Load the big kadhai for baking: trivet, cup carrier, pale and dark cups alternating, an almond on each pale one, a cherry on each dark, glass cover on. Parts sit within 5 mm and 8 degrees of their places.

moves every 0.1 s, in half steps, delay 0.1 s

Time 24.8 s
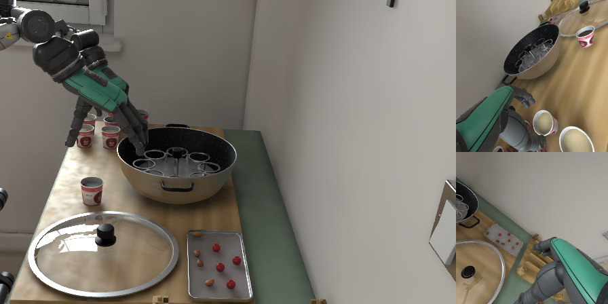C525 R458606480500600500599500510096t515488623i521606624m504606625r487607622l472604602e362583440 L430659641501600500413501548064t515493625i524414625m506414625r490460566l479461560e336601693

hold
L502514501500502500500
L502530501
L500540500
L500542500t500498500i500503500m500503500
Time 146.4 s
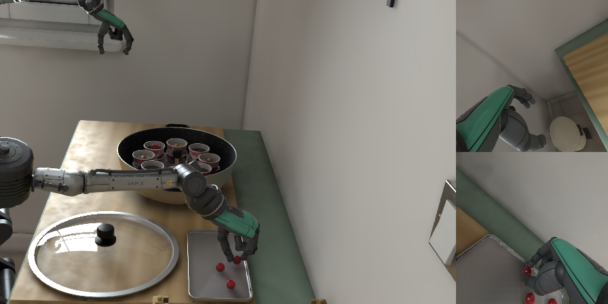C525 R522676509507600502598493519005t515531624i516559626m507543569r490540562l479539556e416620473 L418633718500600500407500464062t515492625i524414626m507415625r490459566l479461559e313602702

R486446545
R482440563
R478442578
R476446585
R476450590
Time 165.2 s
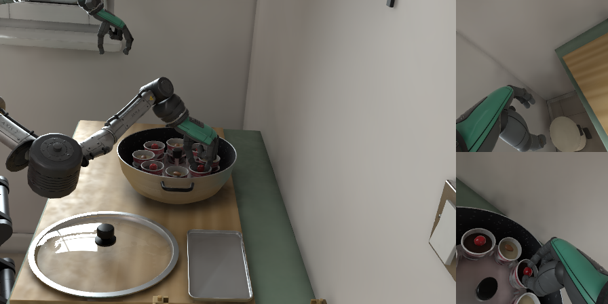C525 R498658575507600501599493510009t516529625i516561627m507544568r490541561l479540555e431628496 L418633718500600500407500464062t515492625i524414626m507415625r490459566l479461559e313602702

Rt500498500i500505499m500500502r500500502l500500502
Rt499500500i500503499m500499503r500499503
Rm500499503r500499503l500500502
Rm500500502r500500502
Rm500500502r500500502
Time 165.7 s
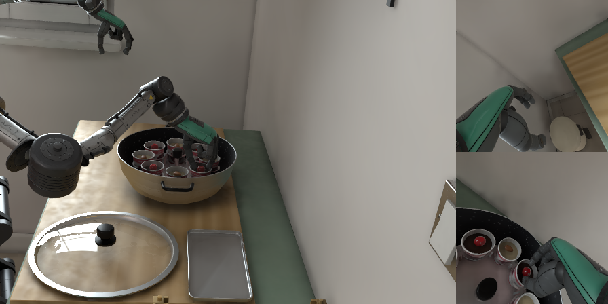C525 R498657575507600501599493510011t515528625i515565625m507543572r490540564l478540558e431627496 L418633718500600500407500464062t515492625i524414626m507415625r490459566l479461559e313602702

Ri499501500m499500502l501499501
R500498500
R500490500m500501501
R500478500l500500501
R500470500t500501500i500499500
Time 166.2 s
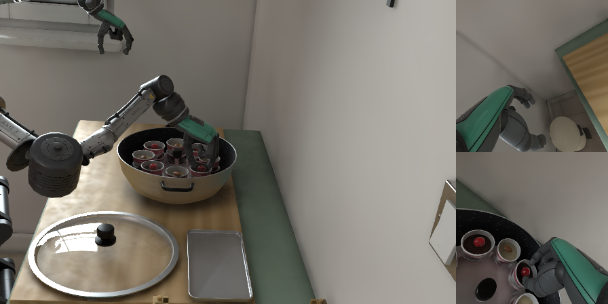C525 R498656575507600501599493510012t515528625i515566625m506543574r490540566l479539559e431627496 L418633718500600500407500464062t515492625i524414626m507415625r490459566l479461559e313602702

R500470500
R500480500
hold
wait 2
Rt500499500i500502500m500500501
Rt500490501i500512502m499501510
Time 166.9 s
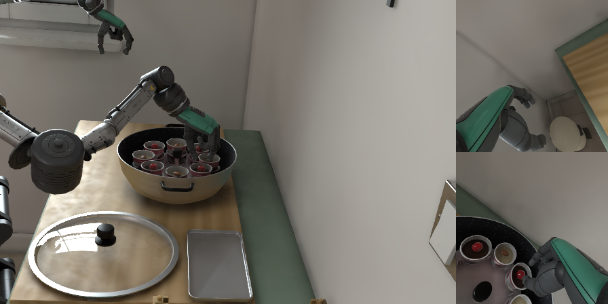C525 R498651575507600501599493510011t515529625i515565625m507544574r490540566l478539560e432626497 L418633718500600500407500464062t515492625i524414626m507415625r490459566l479461559e313602702

Rt500476502i503526502m498513534
Rt500466499i507533499m498538546
Rt500470497i505526497m498557537
Ri506515497m502542517
Rt500492498m502525502
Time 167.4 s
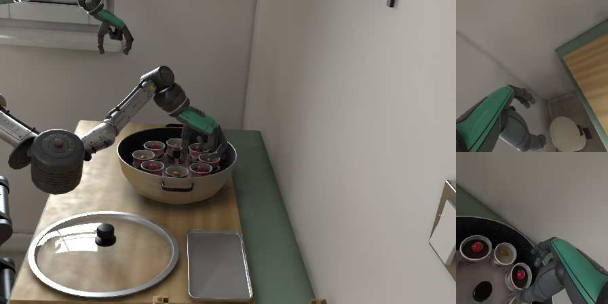C525 R498651575507600501599493510079t515496625i520600626m504579623r490540566l478539560e432626497 L418633718500600500407500464062t515492625i524414626m507415625r490459566l479461559e313602702

Rm502511499
hold
hold
hold
R487490486
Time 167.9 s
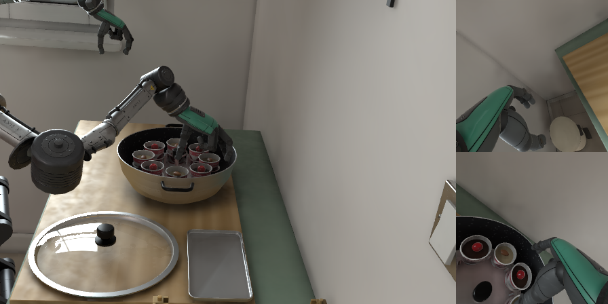C525 R498651575507600501599493510096t515488623i524605624m506606625r490540566l478539560e432626497 L418633718500600500407500464062t515492625i524414626m507415625r490459566l479461559e313602702

R477482468500498500500t500507501i500497501m500497500
R461482443500494500500t500513501i500492501m500491500
R449488424499490502500t500515501i500489501m500488500
R440496412500486504500t500513500i500489500m500488500
R437500406500482504500t500513500i500490500m500488500
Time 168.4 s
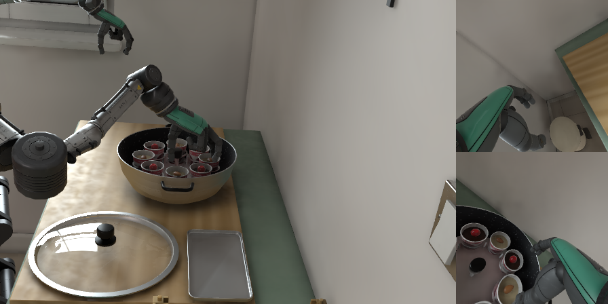C525 R491648564507600501599493514082t515500624i524597626m506598625r490540566l478539560e426623485 L418633718500600500407500464062t515492625i524414626m507415625r490459566l479461559e313602702

R435504405498480503500t500512500i500490500m500488500
R434508406498478503500i500489500m500488500
R433510408499478506500i500490500m500495500
R435512409499478506500i500496500m500495500e379372453
R436514407500478504500m500499500e378388476
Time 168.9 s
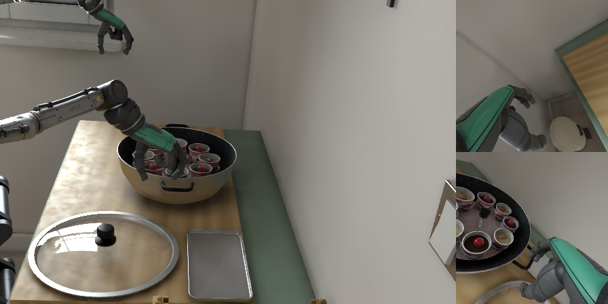C525 R473650539504600500595496532050t515515624i524580626m506580625r490540566l478539560e400599460 L418633718500600500407500464062t515492625i524414626m507415625r490459566l479461559e313602702

R437516406500480504500t500504500i500499500m500497500r500500498l501500498e383402495
R439520409500482504500t500501500i500498500m500499500r500500501l501500500e397420507
R444522417500484504500t500503500i500496500m500497500r500500499l500500499e412444512
R456520433501488503500t500499500i500499500m500499500r500500501l500500501
R466518450501492503500m500501500
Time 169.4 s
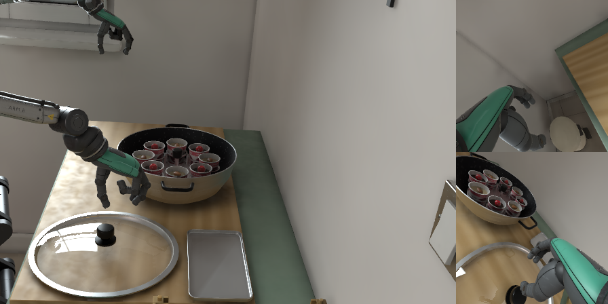C525 R457656516501600500588499548044t515518624i524577626m506577625r490540566l479539559e371575459 L418633718500600500407500464062t515492625i524414626m507415625r490459566l479461559e313602702

R483510474499496502500t500498500m500501500
R495504493
hold
R500500500
hold
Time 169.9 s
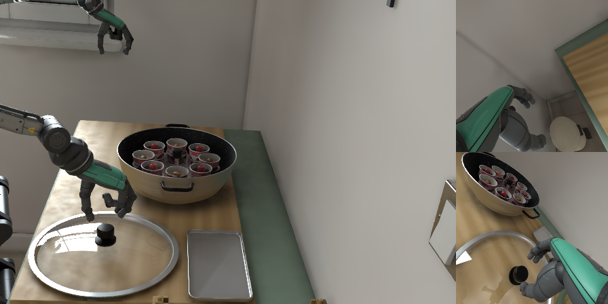C525 R452658510500600501586500551046t515516624i524577626m506577625r490540566l479539560e365573460 L418633718500600500407500464062t515492625i524414626m507415625r490459566l479461559e313602702

hold
R500514500
R500530500
R500540500
R500540500t500503500i500496500m500497500
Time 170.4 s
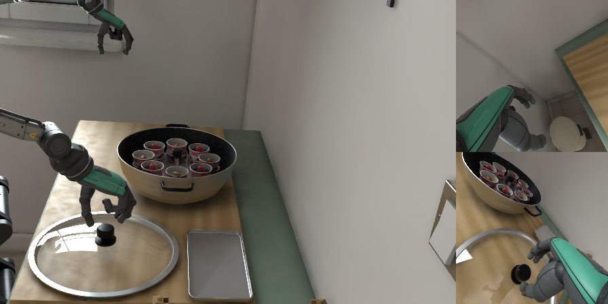C525 R452662509500600500586500551046t515516624i524577626m506577625r490540566l479539560e367574460 L418633718500600500407500464062t515492625i524414626m507415625r490459566l479461559e313602702

R498534499t500509500i500490500m500492500
R498526499t500512500i500487500m500488500
R500514500t500512500i500488500m500488500
Rt500503500i500497499m500498500
R498504499t501512497i499494498m500497498r500500499l500500499
